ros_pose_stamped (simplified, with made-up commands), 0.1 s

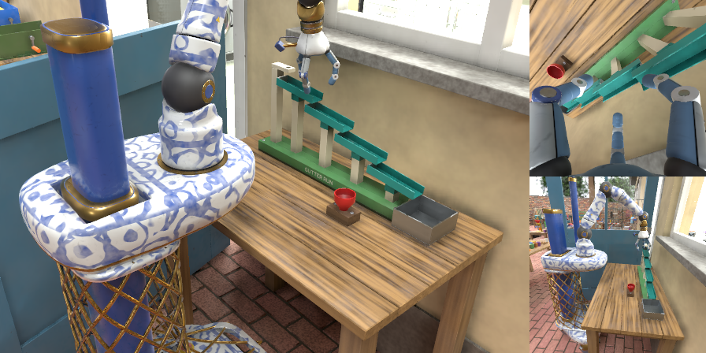R 532 90 310, 13 -1 -99, 92 36 12, 79, tips 0 -48 147, 41 24 147, -41 24 147. Base. Camera -510 -922 800, 57 67 -48, 77 -64 1
pose: {position: {x: 0.5324, y: 0.0896, z: 0.3101}, orientation: {x: 0.564, y: 0.823, z: 0.033, w: 0.058}}
gripper: {position: 0.0790}
thumb: {thumb_x: 0.0000, thumb_y: -0.0478, thumb_z: 0.1466}
index: {index_x: 0.0413, index_y: 0.0237, index_z: 0.1467}
middle: {middle_x: -0.0408, middle_y: 0.0235, middle_z: 0.1467}
base: {forward: 0.0000, left: 0.0000, turn_left: 0.000}

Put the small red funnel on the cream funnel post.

pose: {position: {x: 0.5117, y: 0.0450, z: 0.2755}, orientation: {x: 0.524, y: 0.847, z: 0.030, w: 0.077}}
gripper: {position: 0.0796}
index: {index_x: 0.0415, index_y: 0.0238, index_z: 0.1467}
middle: {middle_x: -0.0412, middle_y: 0.0237, middle_z: 0.1467}
base: {forward: 0.0000, left: -0.0001, turn_left: 0.000}
